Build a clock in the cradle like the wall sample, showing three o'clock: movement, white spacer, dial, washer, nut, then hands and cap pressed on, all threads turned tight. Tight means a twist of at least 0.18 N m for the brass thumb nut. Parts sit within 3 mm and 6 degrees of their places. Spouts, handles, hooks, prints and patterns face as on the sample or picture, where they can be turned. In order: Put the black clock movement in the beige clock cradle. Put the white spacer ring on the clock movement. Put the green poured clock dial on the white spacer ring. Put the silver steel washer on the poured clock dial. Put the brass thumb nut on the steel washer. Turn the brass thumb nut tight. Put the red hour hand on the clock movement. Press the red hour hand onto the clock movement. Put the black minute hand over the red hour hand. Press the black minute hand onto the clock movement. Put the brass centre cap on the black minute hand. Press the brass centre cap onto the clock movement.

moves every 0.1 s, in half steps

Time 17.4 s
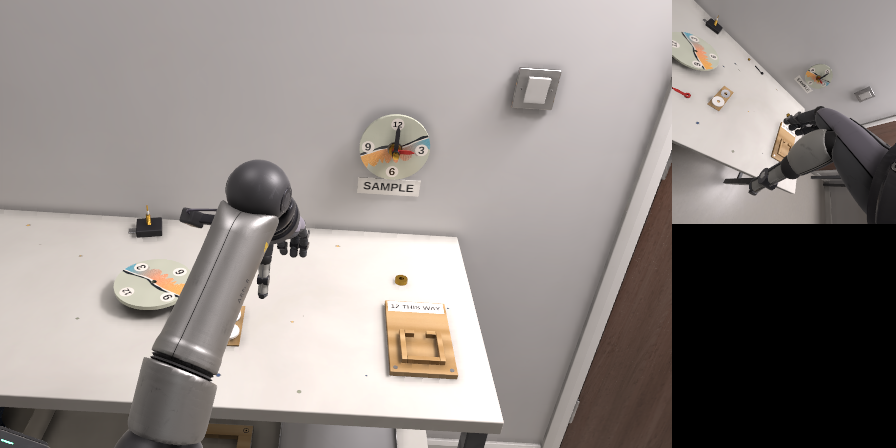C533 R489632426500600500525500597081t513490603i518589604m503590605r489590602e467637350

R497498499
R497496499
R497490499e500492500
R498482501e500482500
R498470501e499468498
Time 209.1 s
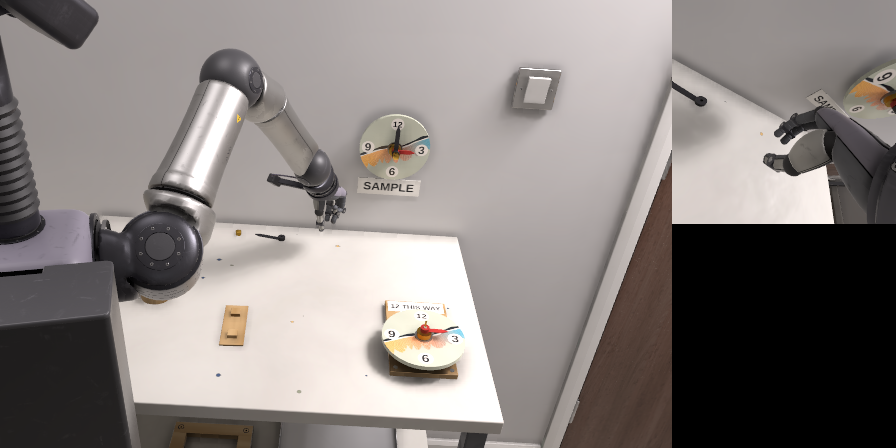C533 R504683539501600500547500588025t513520605i520558605m505558605r491534555e468585474

R387530579500540500500
R388532574500538500500
R404540556500532500500
R427546540501522501500
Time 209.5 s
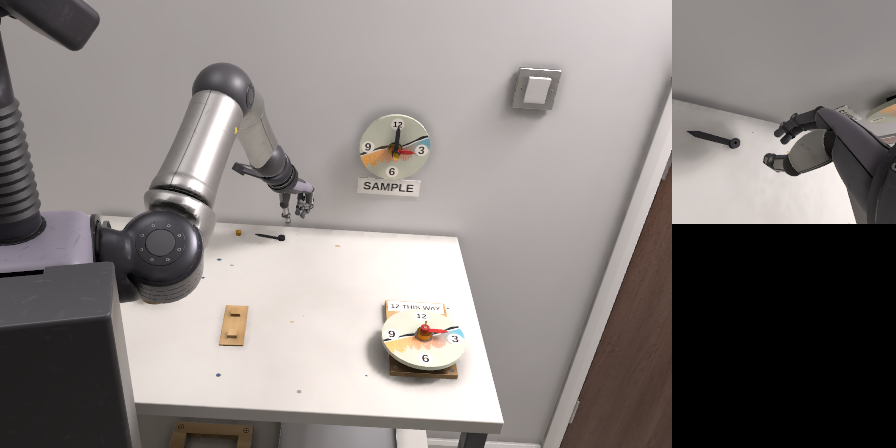C533 R487689551500600499565500576025t513520605i520558605m505558605r491534555e463593479

R457548522
R479544510501506501500
R491530503
hold
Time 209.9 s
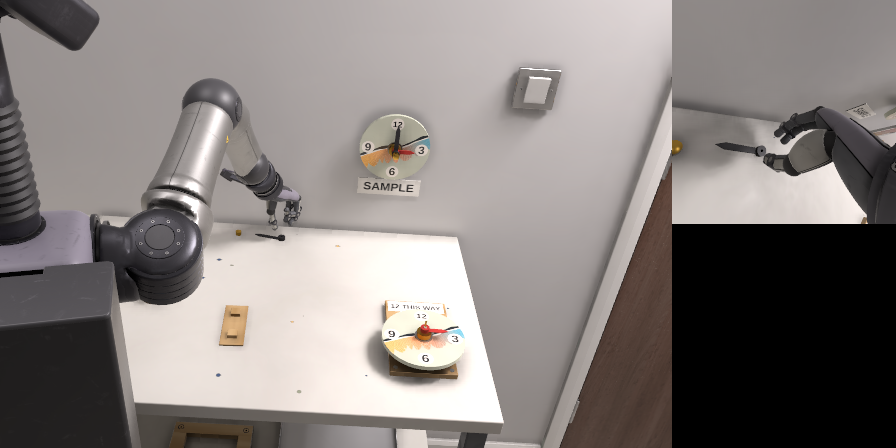C533 R482696554500600499569501572025t513520605i520558605m505558605r491534555e459600483

hold
hold
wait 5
R500496494
hold
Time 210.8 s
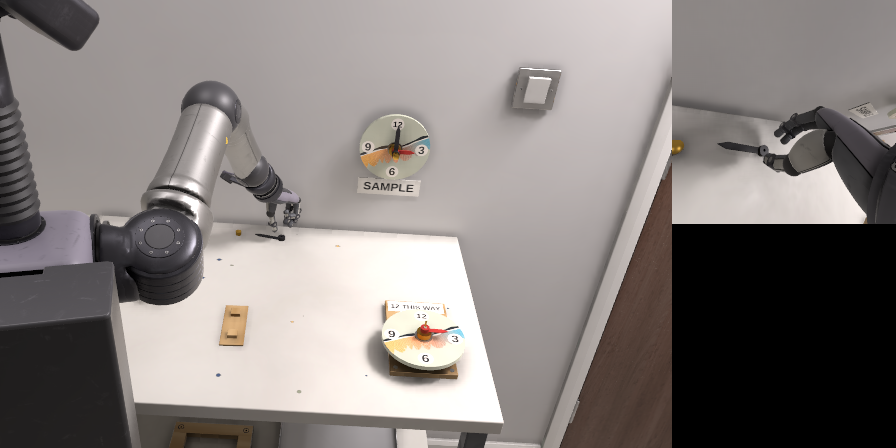C533 R482697554500600500569501572025t513520605i520558605m505558605r491534555e459601483

hold
hold
hold
R500508497
R500516497501502499500
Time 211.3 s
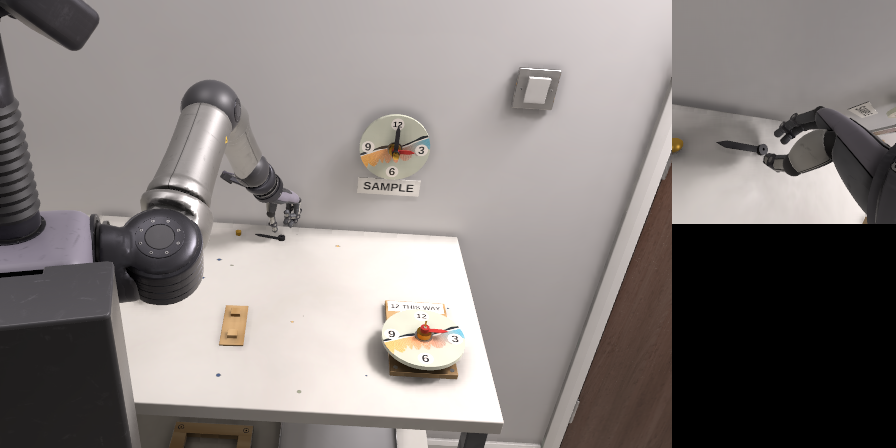C533 R482697554500600500569501572025t513520605i520558605m505558605r491534555e458600483

R500528497
R500532497
R499532499
R497526497
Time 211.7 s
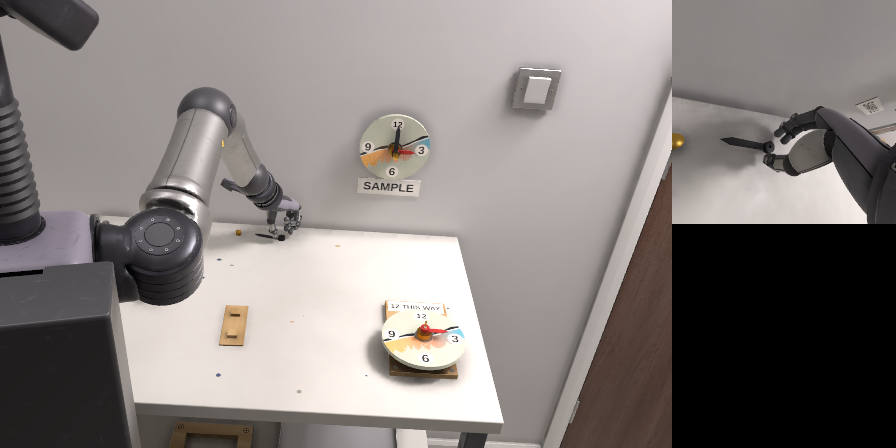C533 R482702554500600500570500572025t513520605i520558605m505558605r491534555e456604484

R497516497
hold
hold
hold
Rt500505500i500495500m500495500
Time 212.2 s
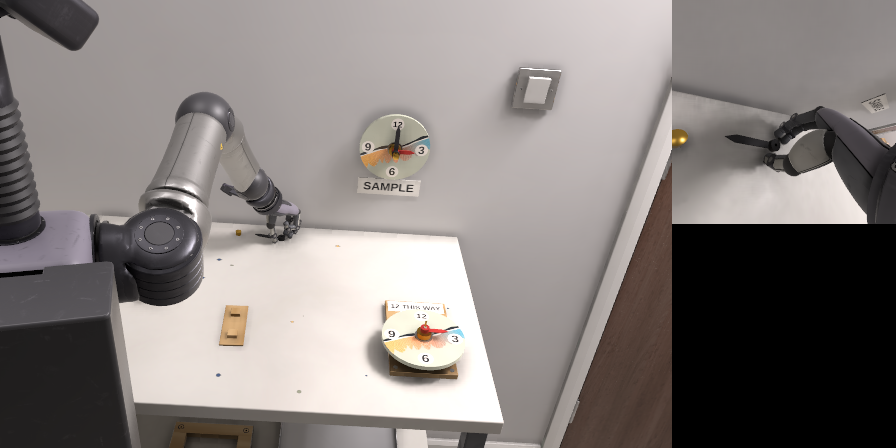C533 R482704553500600500570500572025t513521605i520558605m505558605r491534555e456606485

hold
Rt500506500i500495500m500495500
Rt500506500i500495500m500495500
Rt499506499i500495500m500495500
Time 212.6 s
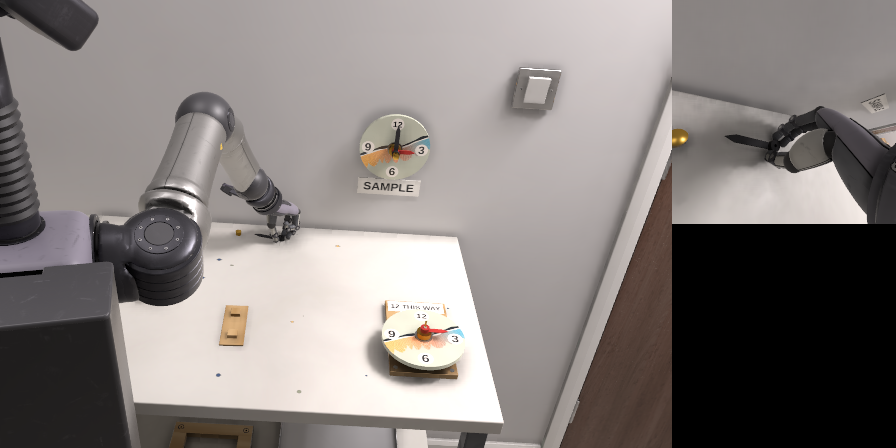C533 R482704553500600500570500572014t513525605i520552605m505552605r491534555e456606485

Rt499506499i500495500m500495500
Rt500502500i499500500m500495500
Rm500497500
Rt501506498i499496499m500499499
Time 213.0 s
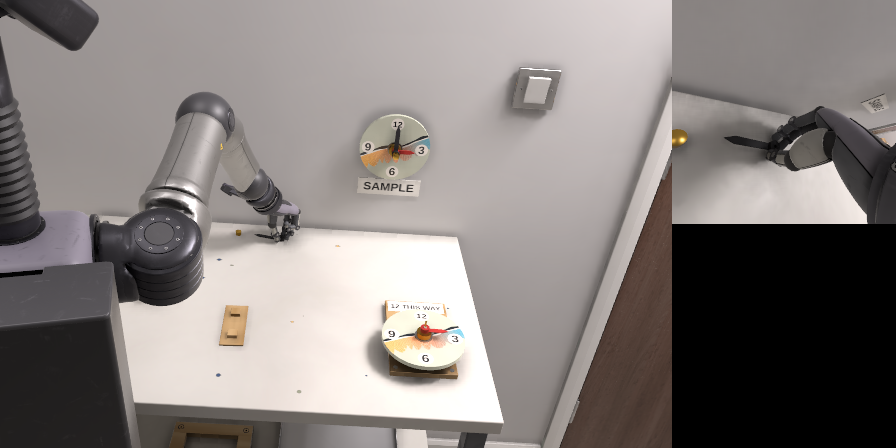C533 R482704553500600500570500572010t513527605i520551606m505548606r491534555e456606485

Rt500508497i500494498m500499498r500500498
Rm500498499
Rt500507498i500495499r500500497
Rm500497499
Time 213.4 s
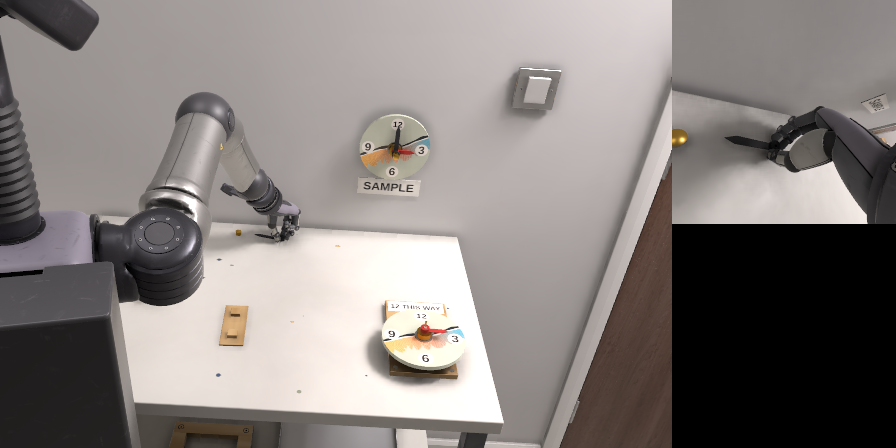C533 R482704553500600500570500572008t512528604i521549605m505548605r491534553e456606485

Rr500501498
Rr500501498
hold
hold
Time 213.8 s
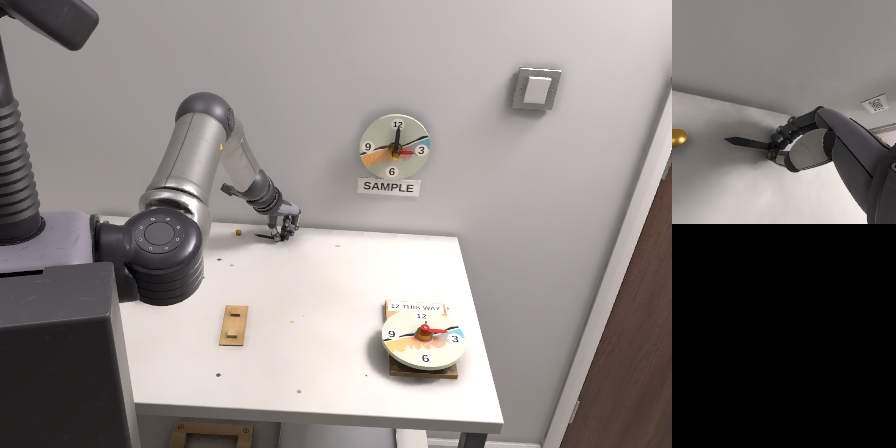C533 R482704553500600500570500572008t512527604i521549606m505548605r491535550e456606485

R499486499
R500470497e516476493
R504438493
R510414485500502500500
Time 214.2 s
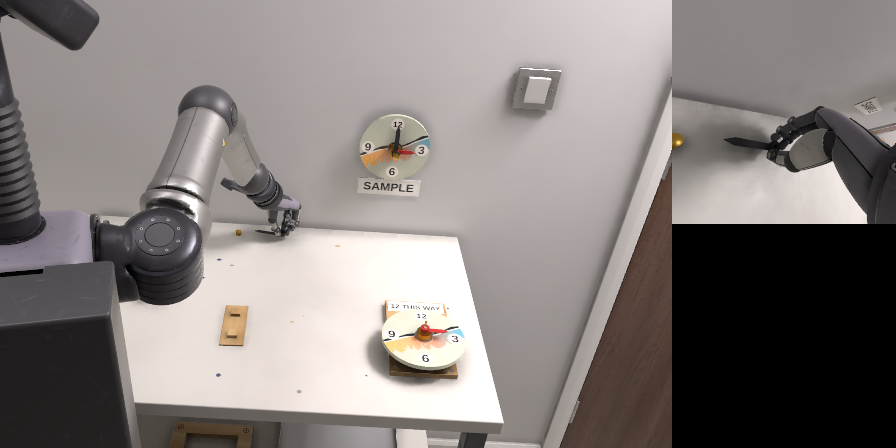C533 R483699553500600500570500572008t512527604i521549606m505548605r491535550e457603484

R529408461500514500500
R549418436500530500500
R568434412500542500500
R580448398500548500500
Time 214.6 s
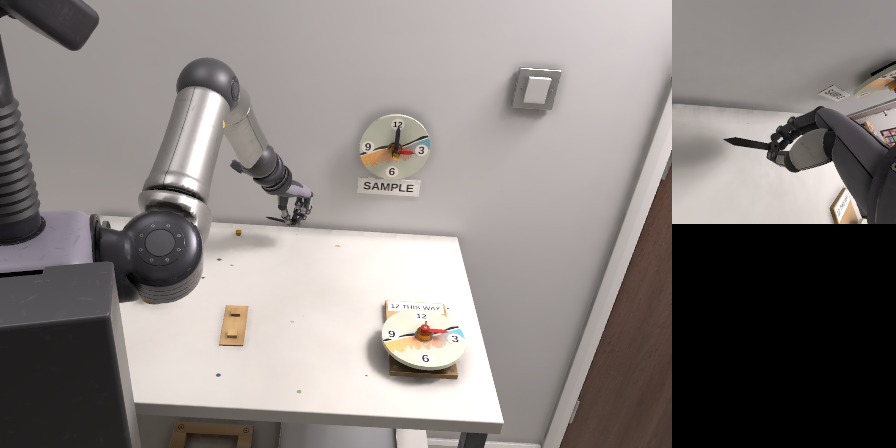C533 R490686544500600500580500560008t512527604i521549606m505548605r491535550e459590479

R588460390500550500500e513444465
R591466387499552499500
R592472386499552499500t502507498i498495498r500501499
R591474384499552499500
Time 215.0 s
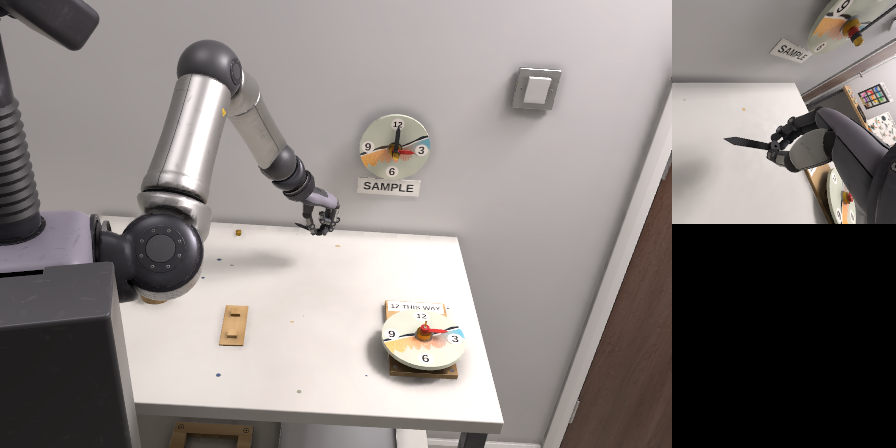C533 R505681526500600500593500536008t513527604i520549606m505548605r491535550e460582473

R591478384500552500500
R590480386500552500500e534474472
R591484384500552500500e543478472
R591488384500552500500
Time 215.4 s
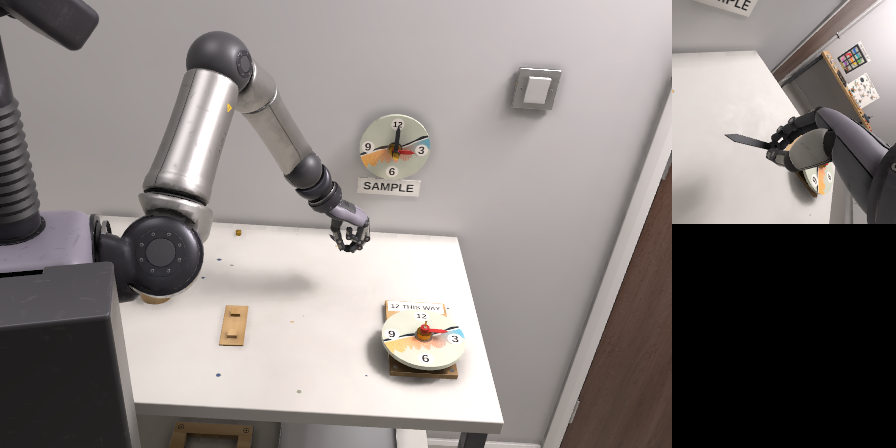C533 R520678508500600500600500508009t513527604i520549606m505547605r491536549e465577469

R591490384499552499500
R590492386499552499500
R590492386499552499500
R591494387500552500500e566498470
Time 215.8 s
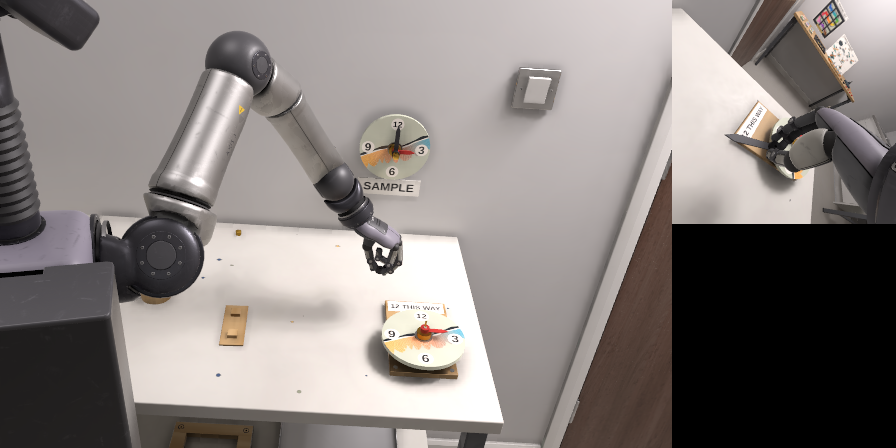C533 R534677490500600500598500480009t513527604i520549606m505547605r491536549e472576465

R591496387500552500500e571502467
R590498388500552500500e573506466
R581502397499548499500e564512471
R569510411499540499500t500507498
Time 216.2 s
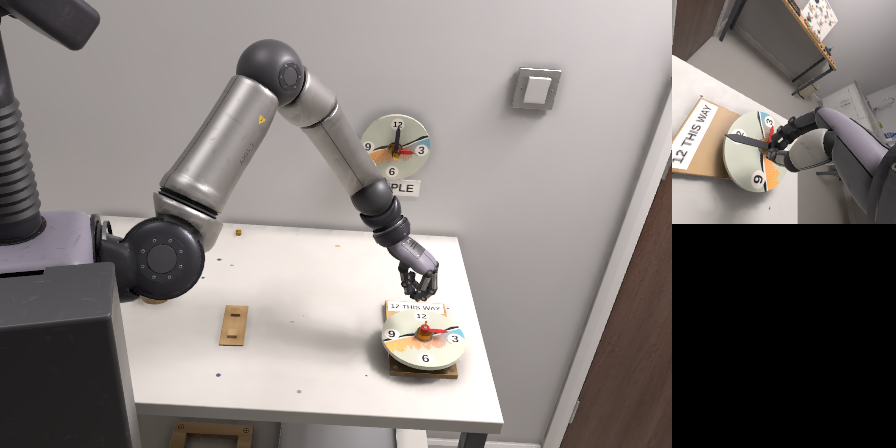C533 R549677473500600500589500454009t513527604i520549606m505547605r491536549e483576460

R545520440499526499500
R525530465
R509524486500506500500
R501516496
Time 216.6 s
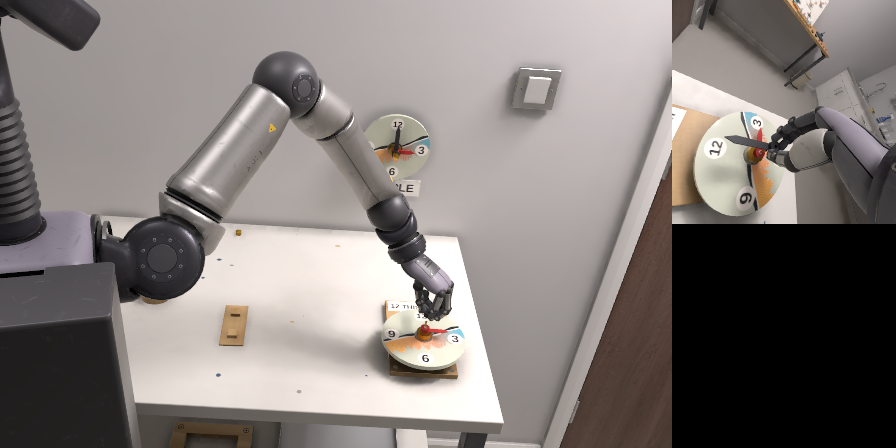C533 R553682467500600500584500446009t513527604i520549606m505547605r491536549e488580460

hold
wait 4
R497498500
R496498501
hold
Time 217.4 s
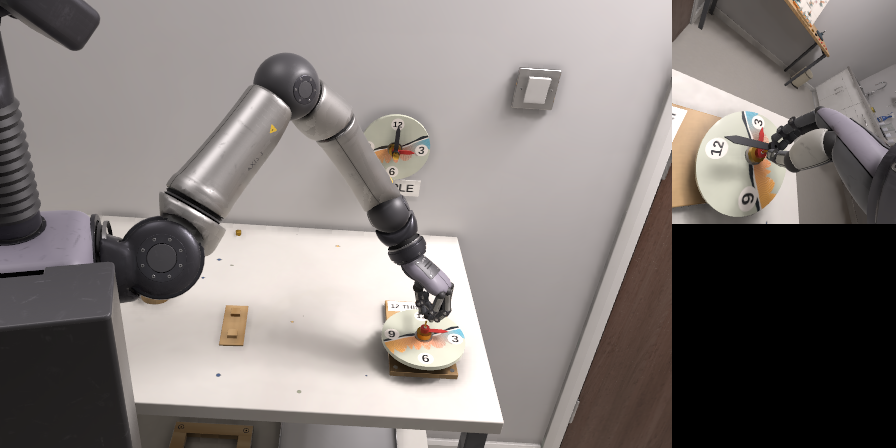C533 R553682467500600500584500446009t513527604i520549606m505547605r491536549e489580460

hold
hold
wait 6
R499502499501494496500
R497504497503488492500
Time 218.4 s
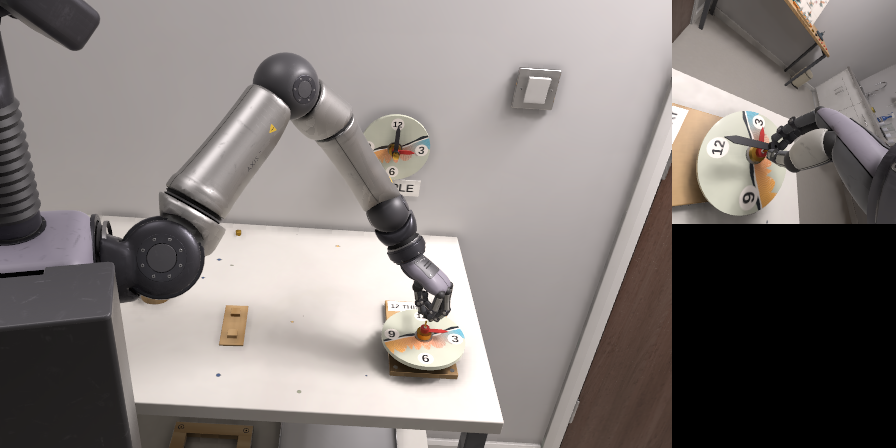C533 R553682468500600500584500446009t513527604i520549606m505547605r491536549e488580460

R494508497503486489500
R493508498503486492500
R493508498
R496506499
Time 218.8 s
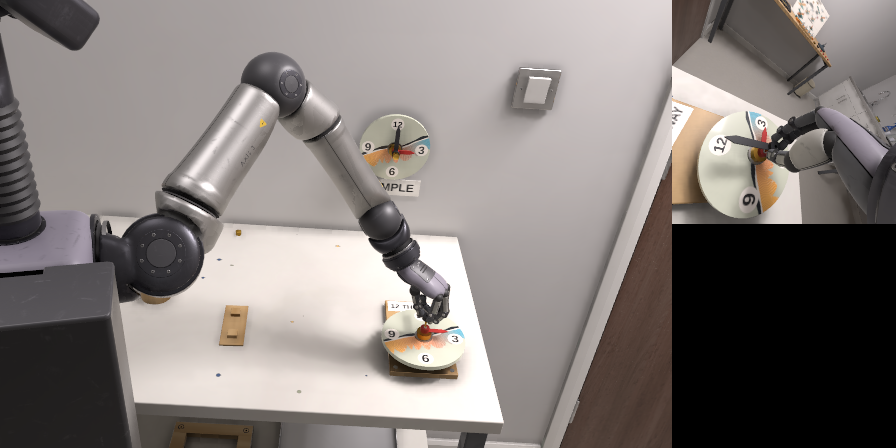C533 R553684468505600502588496453009t513527604i520549606m505547605r491536549e484582465

R497504497
R497504497
R497502497
R500500497
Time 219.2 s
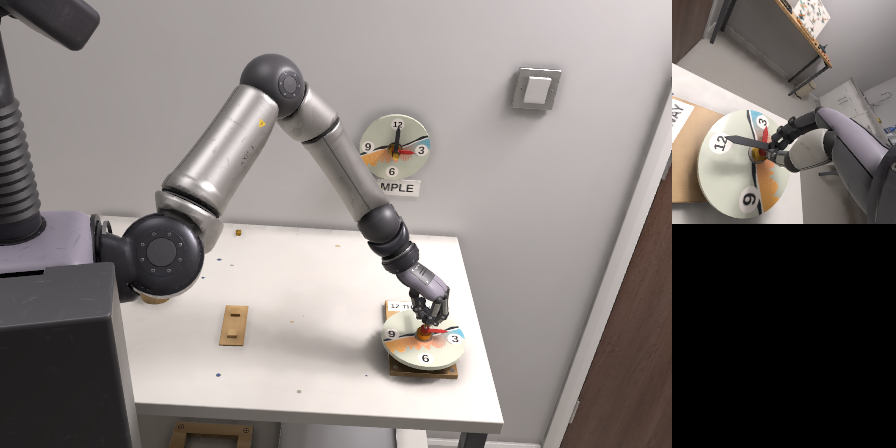C533 R552685467505600502588496453009t513527604i520549606m505547605r491536549e483583466

R501500499
R501500501
R499504501
R497508500
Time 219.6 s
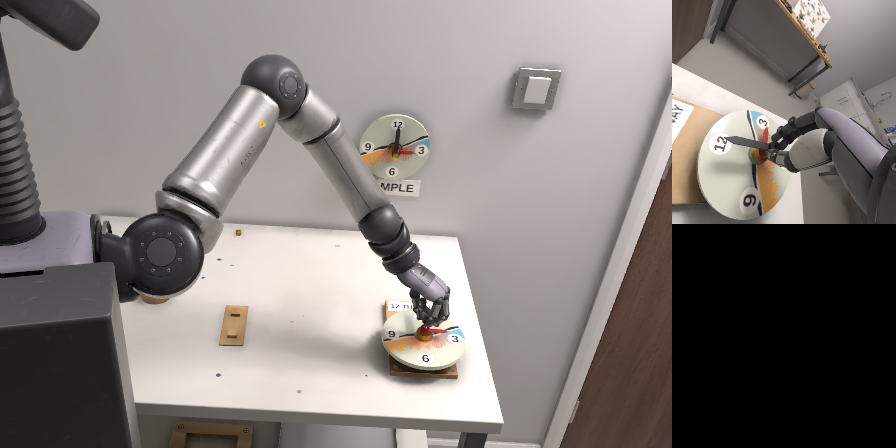C533 R553685467505600502588497453009t512527604i520549606m505547605r491536549e483583466

R497514500
R497516500
hold
hold
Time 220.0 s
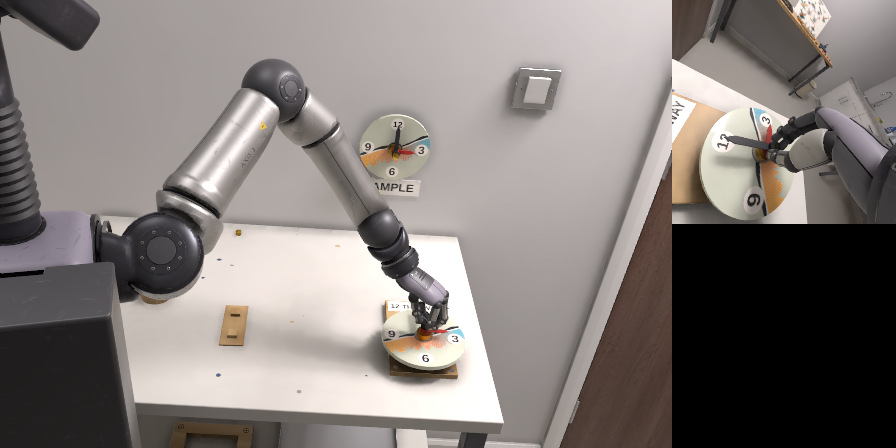C533 R553687467505600502588497453009t512527604i520549606m505547605r491536549e483585468

R499500499
hold
hold
Rt500504499i500498499m500499499
Rt500501500i500500501m500500501
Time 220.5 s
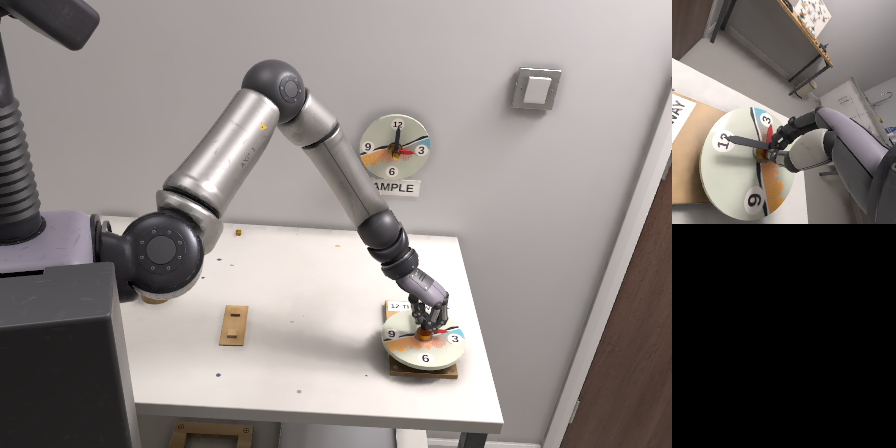C533 R553687467505600502588497453009t512527604i520549606m505547605r491536549e483586468

Rt500498500i500502500m500502500
Rt500497500i500503500m500503500
Rt500496499i500504499m500504499
Rt500493500i500508500m500509500r500499502
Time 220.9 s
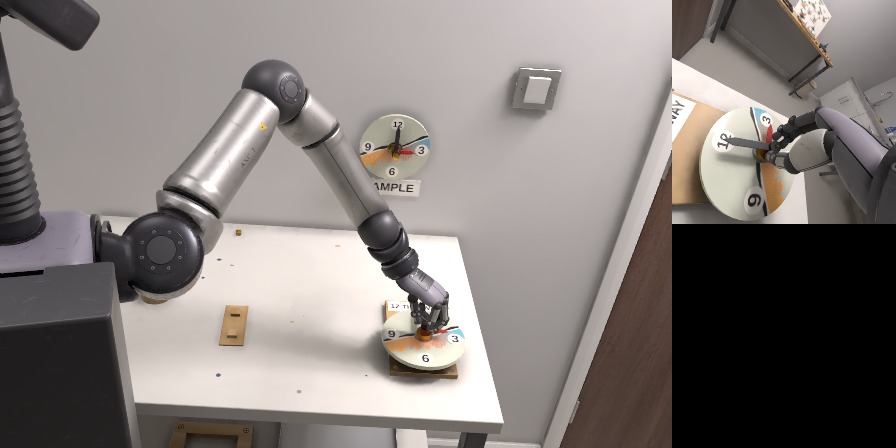C533 R553687467505600502588497453015t512524604i520552606m505551605r491536549e483586468

Ri500508500m500509500r500499504
Rm500507500r500499504
Rr500499504
hold
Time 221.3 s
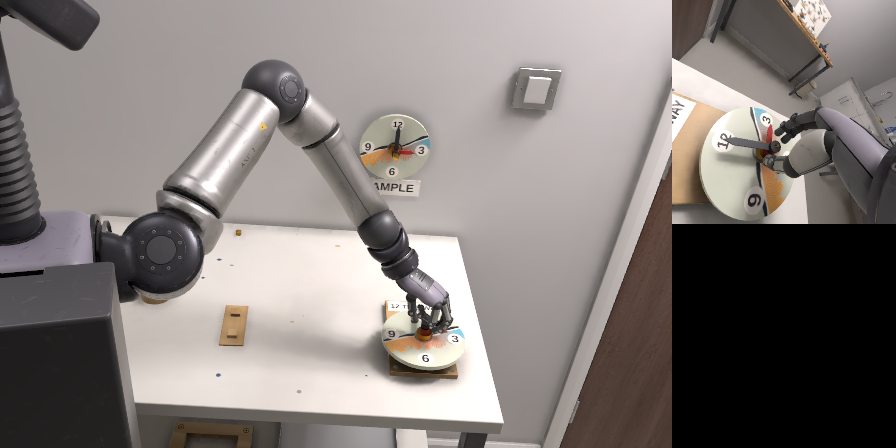C533 R553687467505600502588497453029t512519605i520560606m505559605r491534554e483586468

hold
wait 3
R500486503499500504500
R499478504496500510500e533470454
R500478503496500510500
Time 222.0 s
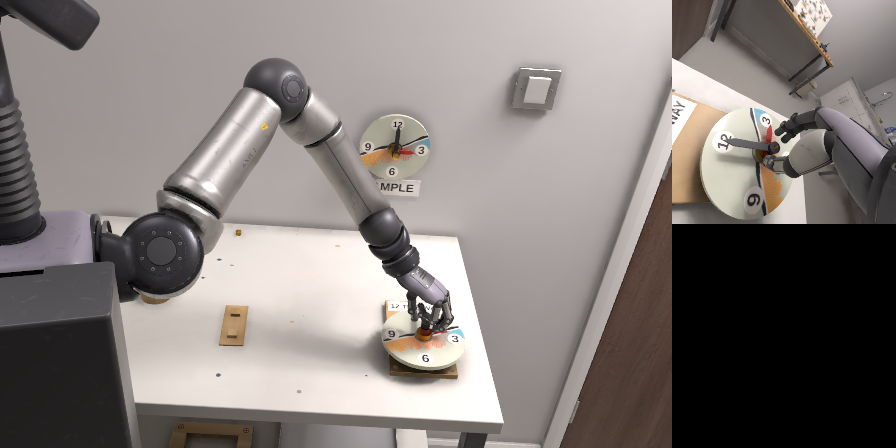C533 R553686468503600501588498453029t512518605i520560606m505560605r491534555e485584466

hold
hold
hold
hold
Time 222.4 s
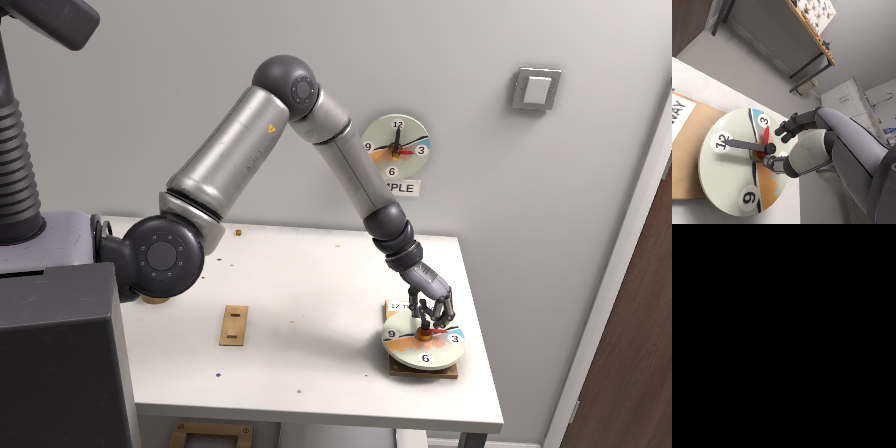C533 R553685468500600500589500453029t512518605i520560606m505560605r491534555e488582462

R497498500
Rt501507500i497494500m498494501
Rt502513500i498489500m498486500
Ri498488500m499487500
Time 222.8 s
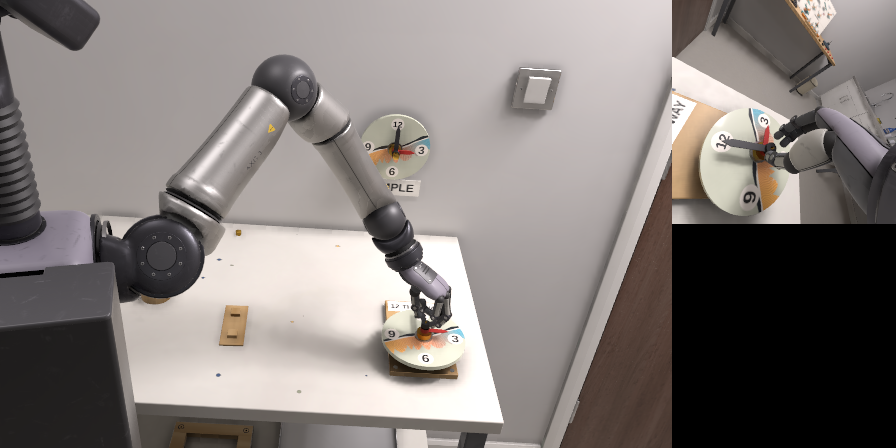C533 R553685468500600500589500453013t513526605i518553606m503551606r491534555e488582462

Rt501508500i499490500
Ri500494499
Ri500497499
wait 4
R497506500
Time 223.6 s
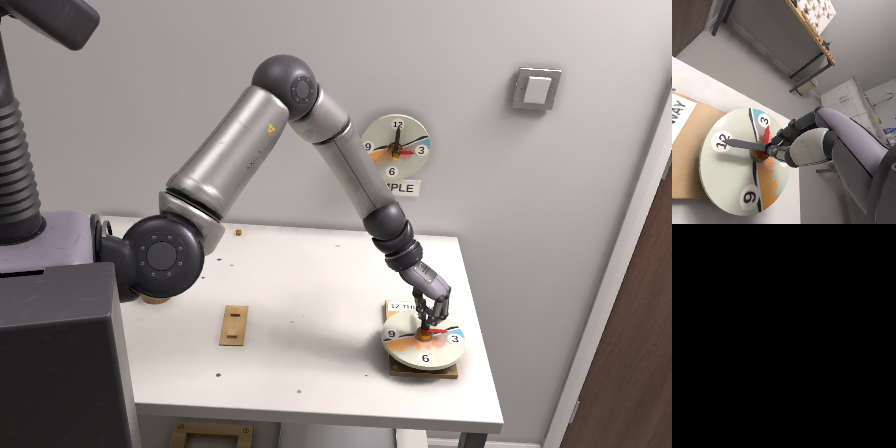C533 R553685468500600500589500453001t514532605i518545605m503546605r491534555e488582462

R497512500
R499520499
R499522499
R499528499i500501501
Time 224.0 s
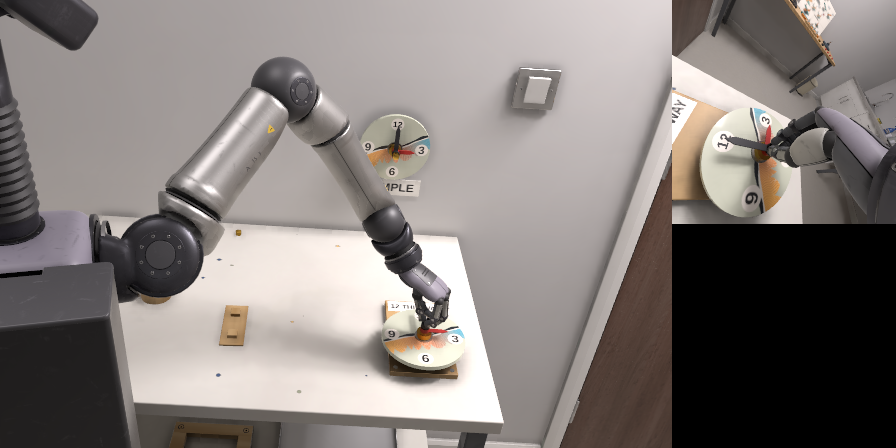C533 R553686468501600500589499454000t514532605i518545605m503545604r491534555e488583463

R497532500t499500500i500502501m500502502
R497532500t499500499i500504501m499503502
Rt498500499i501506502m499505504
Rt498501499i501508502m499507504
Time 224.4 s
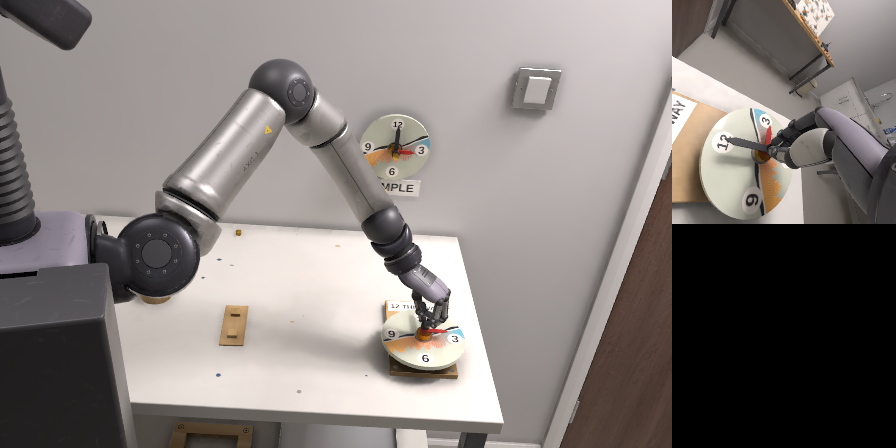C533 R553686468502600500589498454000t513531604i517543604m503544604r491534555e488584464

Ri502510503m499509505
Rt498503500i502512504m500511506
hold
R497530500t499500500i500501500m500501500
R499526499t500499500i500500499m500499499
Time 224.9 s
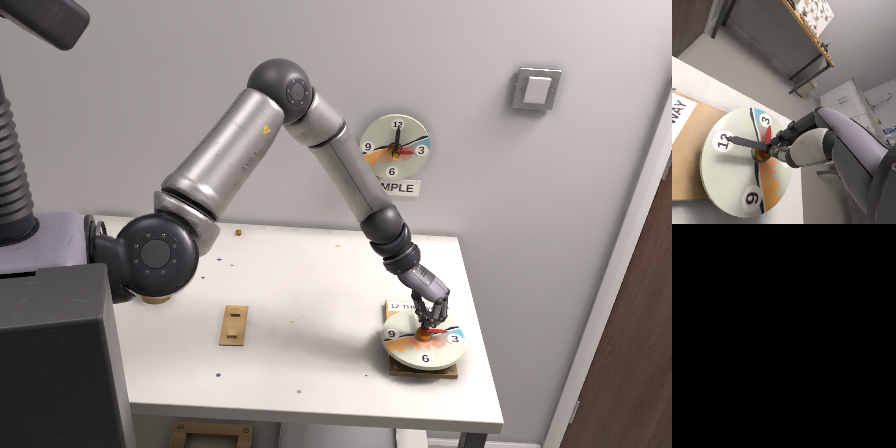C533 R553686468502600500589498454000t512533604i518544606m504545605r491534555e488584464

R499518499t501498500i500501499m500500499
R496506501t501497500i500503500m499502500
R496496501t501496500i500505501m499504501
R497488500t501494500i500506501m499505501
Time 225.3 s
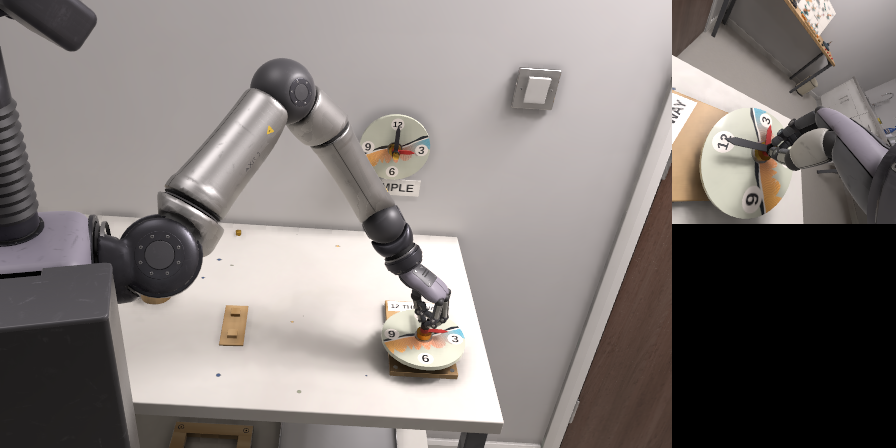C533 R553686468501600500589499454002t512530604i517545604m503545604r491534555e488583464

R496482499t501490500i501512501m500512501
R497482497t500494501i502512501m502510501
Rt500497500i502507500
Rt500499500i501502500m502502500
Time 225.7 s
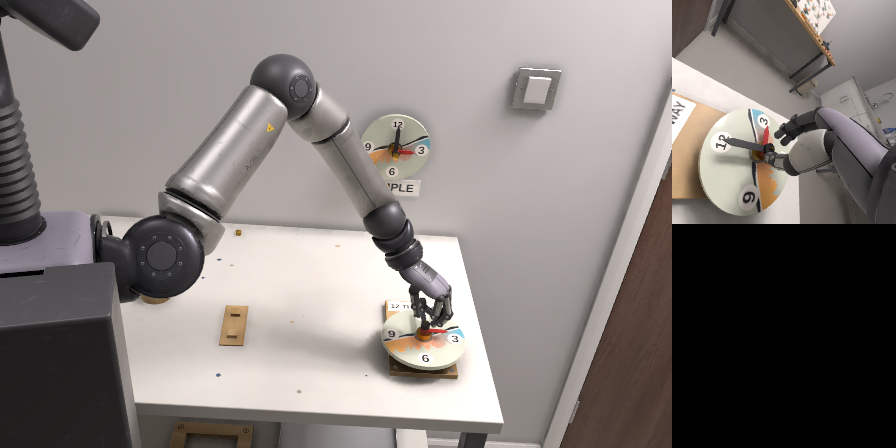C533 R553684468500600500588500453022t513522605i519557605m504556605r491534555e487581462

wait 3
Ri501500500
hold
hold
R497482500
R491466506500498500500e498474477
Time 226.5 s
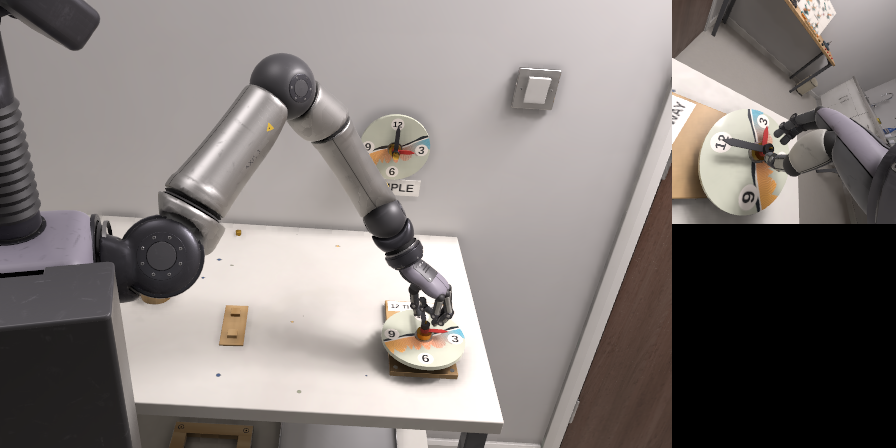C533 R553684468500600500589500453022t513522604i520557605m505557605r491534555e487581462

R467456529500488500500
R438460554500478500500
R414474578500468500500
R399486592500462500500
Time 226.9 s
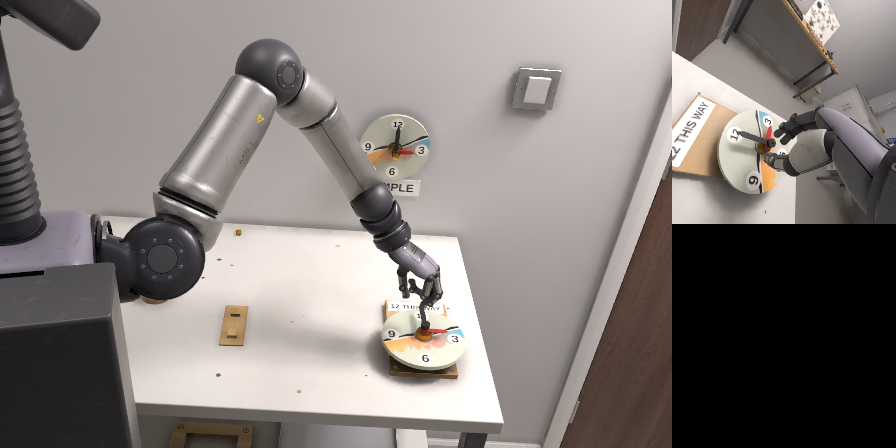C533 R546677474500600500592500462022t513522604i520557605m505557605r491534555e481575461

R394496597500460500500e427490526
R392500599500460500500e430494523
R389502599500460500500e436498520
R389504599500460500500
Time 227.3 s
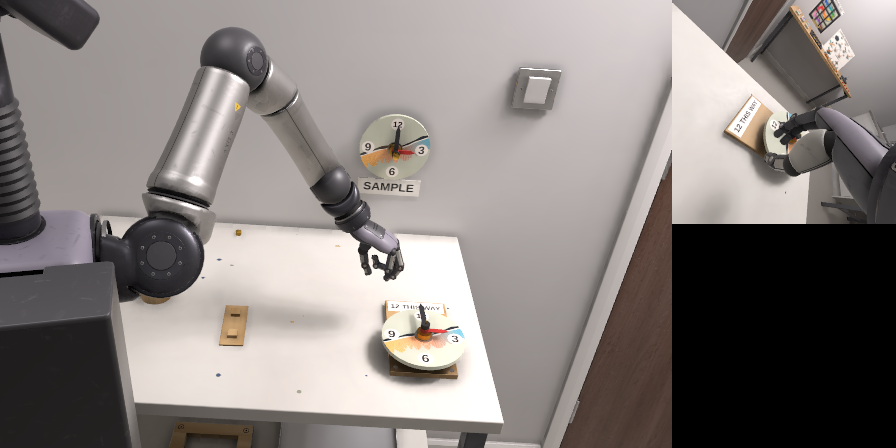C533 R529677490501600500599499483022t513522604i520557605m505557605r491534555e469574465

R389504599499458501500
R389506599499458501500
R391506600501458501500
R392508599501460501500e456514518
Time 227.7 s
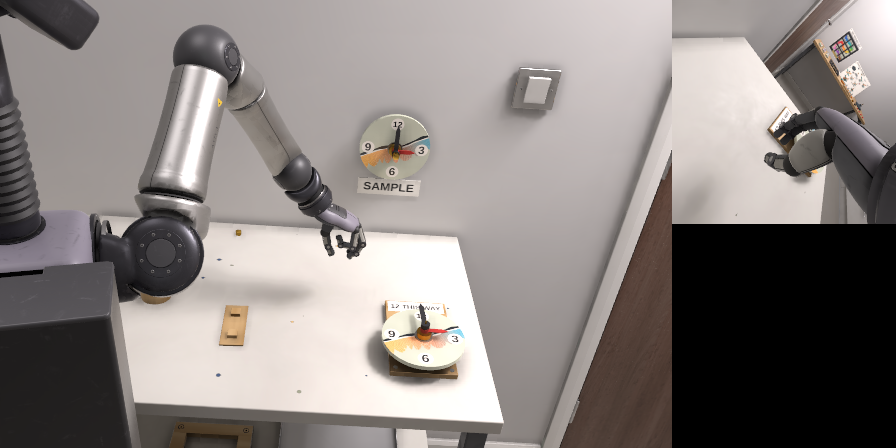C533 R512678506501600499600499506022t513522604i520557605m505557605r491534555e459575468

R391510597501460501500e462518518
R391512597500460500500e469522519
R391514597500458500500
R391516597500458500500
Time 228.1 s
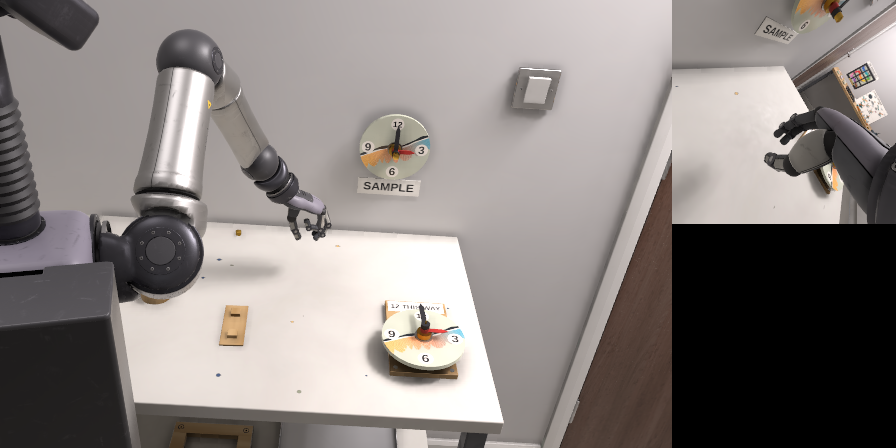C533 R495680522501600499596500527022t513522604i520557605m505557605r491534555e454578471

R392518599501460501500
R392522599501460501500
R392526599501460501500e482548531
R392528596501460501500e488554534
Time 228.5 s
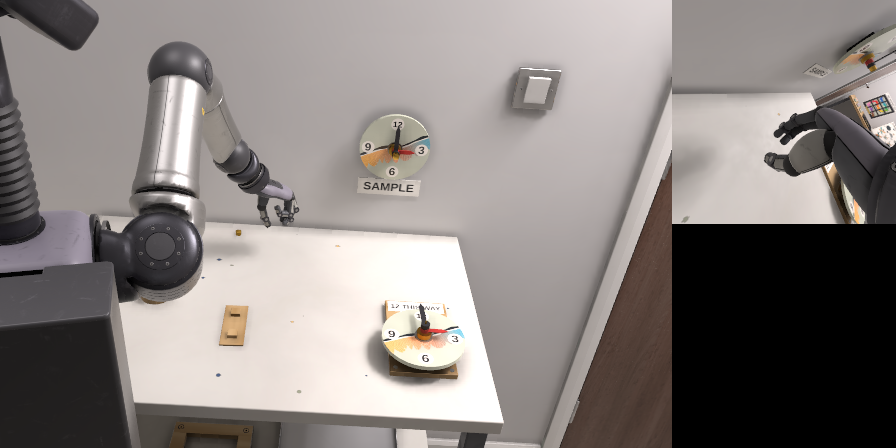C533 R478684538500600499588500548022t513522604i520557605m505557605r491534555e449585475

R394530594501460501500
R398532590500462500500
R417538575500468500500
R437544555501476501500
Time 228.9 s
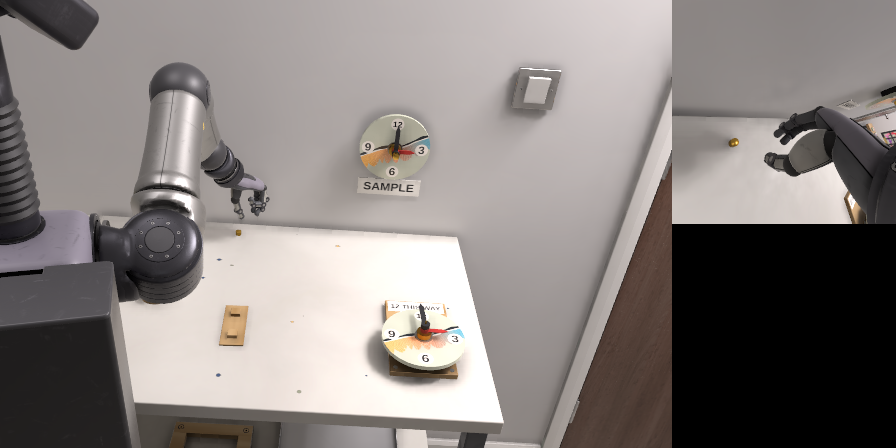C533 R462689552500600499576500565022t513522604i520557605m505557605r491534555e447595481

R463546530
R480542514503492500500
R493528504
R497514500
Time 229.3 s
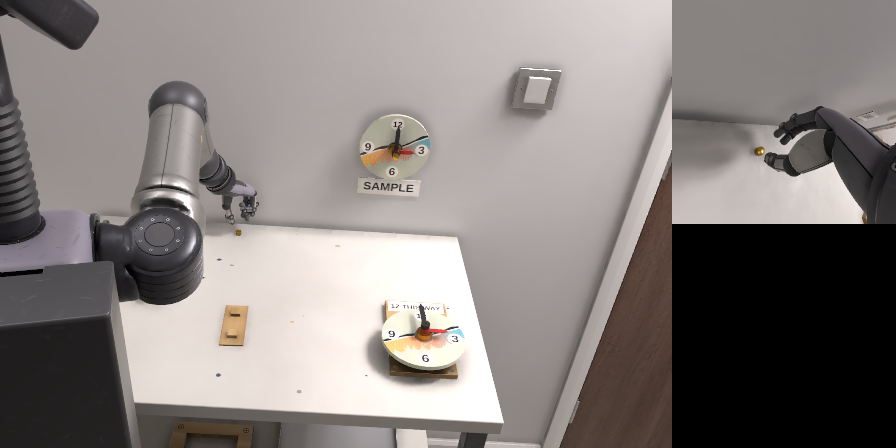C533 R458696557500600500572500570022t513522604i520557605m505557605r491534555e446602483

R499504499
hold
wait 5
R499496496
hold
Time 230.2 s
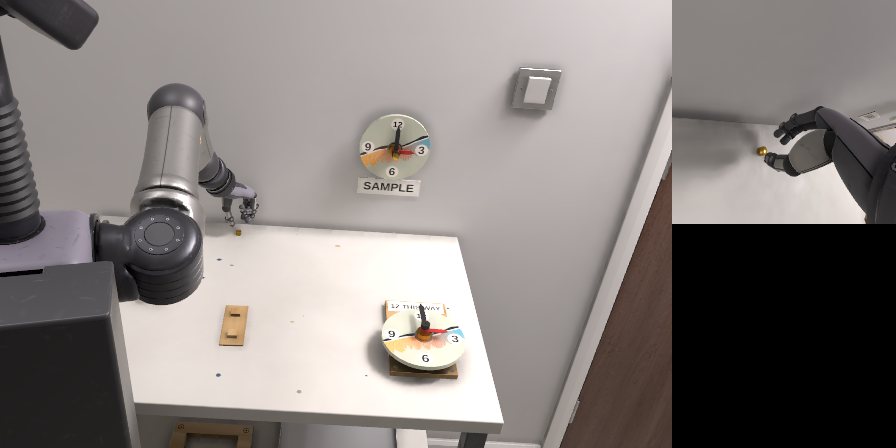C533 R458697557500600500571500570022t513522604i520557605m505557605r491534555e445603484

hold
hold
R499506496
R499516496
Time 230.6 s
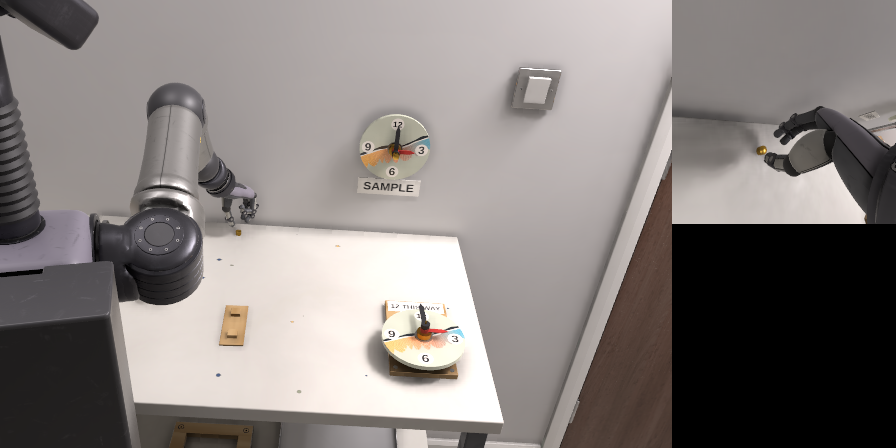C533 R458697556500600500571500570022t513522604i520557605m505557605r491534555e445602484

R497528494
R497534497
R497532497
R497526497
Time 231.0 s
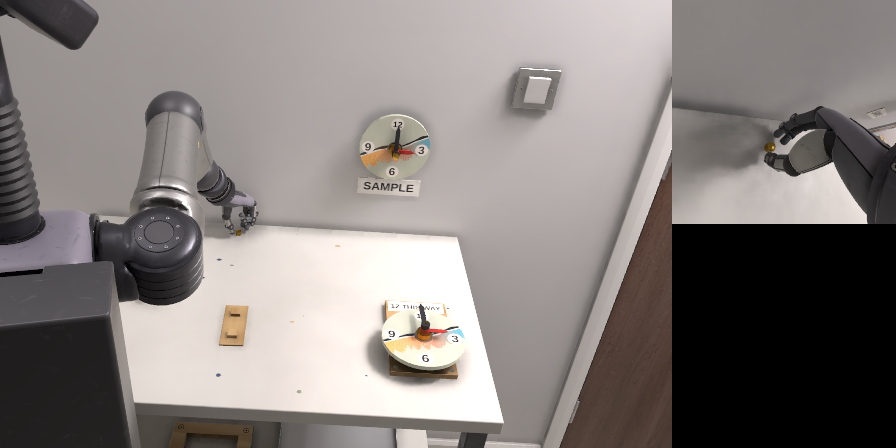C533 R457703556500600500571500570022t513522604i520557605m505557605r491534555e444606484

hold
hold
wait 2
Rt500504500i500496500m500497500
Ri500495500m500496500
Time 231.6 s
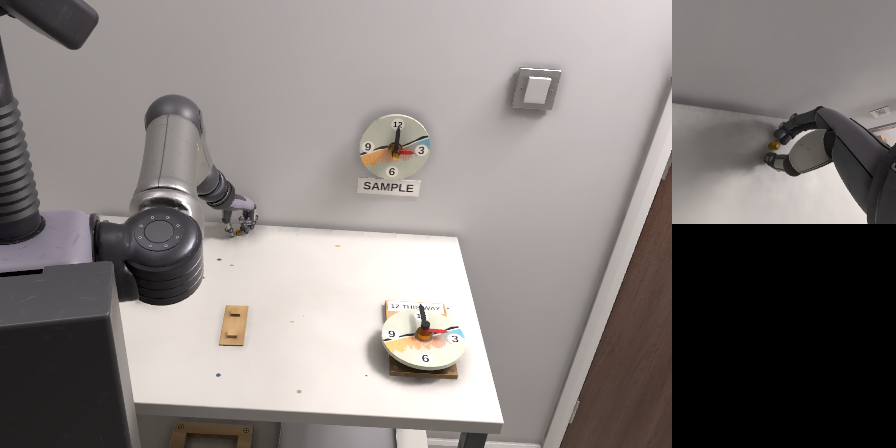C533 R457704556500600500571500570021t513523604i520556605m505556605r491534555e444608485

Rt500504500i500495500m500496500
Rt500504500i500495500m500496500
Ri500495500m500496500
R499498499t500504500i500495500m500496500
